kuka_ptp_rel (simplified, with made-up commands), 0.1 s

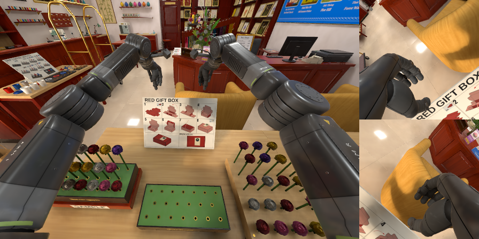R joints 102 8 -76 34 74 -72 15, 711 -104 1130, -1 0 -100, 98 20 -1, 36, tips 15 21 125, 21 72 126, 4 72 125, -13 73 122, -27 75 109. L joints 99 13 -66 41 64 -76 18, 706 139 1129, -2 0 -100, -99 14 2, 36, tips 15 -22 124, 21 -72 125, 4 -73 125, -12 -73 122, -27 -75 109. Torso joints 300. Base. Head 2 38. Camera 99 3 1401, 77 2 -64, 3 -100 0

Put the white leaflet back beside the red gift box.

R: PTP_REL {A1 -1.27, A2 1.54, A3 -0.23, A4 3.41, A5 -0.81, A6 0.42, A7 1.93}
L: PTP_REL {A1 -1.37, A2 1.24, A3 -0.08, A4 2.81, A5 -0.56, A6 0.20, A7 1.44}
L: GRIP(35.9)
